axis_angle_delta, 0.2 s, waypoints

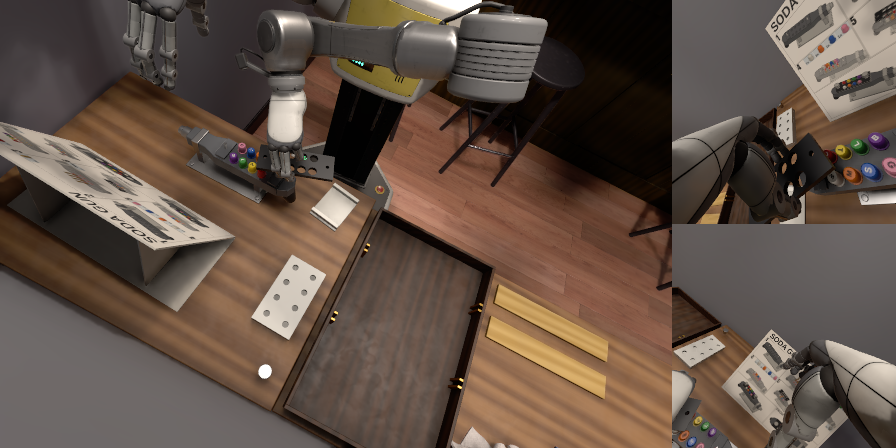R 514 -259 374, 0 0 -100, 100 0 0, 104, tips 9 -10 133, 25 112 135, 7 113 135, -11 113 131. L 473 -96 157, -7 23 -97, -95 -30 0, 55, tips 12 -13 134, 25 -84 136, 7 -85 135, -11 -47 60. Base. Camera 882 40 766, -46 1 -89, -34 92 19

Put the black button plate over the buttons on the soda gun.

right position: 0.0 0.0 0.0; rotation: 0.69 0.72 0.07 0.1
left position: 0.0 -4.1 0.0; rotation: -0.07 0.03 -1.00 9.3; gripper: 4.1; thumb: 0.1 -1.8 -0.2; index: -0.1 0.9 -0.1; middle: 0.0 1.0 -0.2; ring: 0.0 0.1 0.0
base: 0.0 0.0 0.0
